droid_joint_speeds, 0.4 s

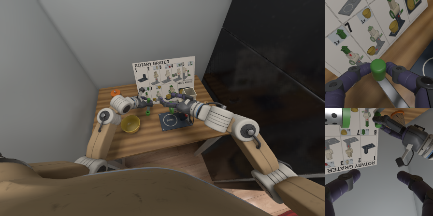R joints 22 14 -39 119 -35 -47 -31, 418 36 280, 59 72 -36, -70 68 22, 55, tips 0 -36 146, 0 35 147. L joints 7 -3 -1 103 -28 -60 93, 502 163 132, 70 -29 -66, -44 -90 -7, 14, tips 0 15 145, 0 -16 146. Torso joints 600. Base. Camera 87 12 659, 57 9 -82, 15 -99 0

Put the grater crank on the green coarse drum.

[-0.01, 0.00, 0.00, 0.00, 0.01, 0.00, -0.01, 0.56, 0.000, 0.000, 0.000, 0.000, 0.000, 0.000, 0.94, 0.51, -1.50, 0.15, 1.34, -1.01, 0.57, 1.00, 0.000, 0.000, 0.000, 0.000, 0.000, 0.000, 0.001, 0.000, 0.000, 0.000]
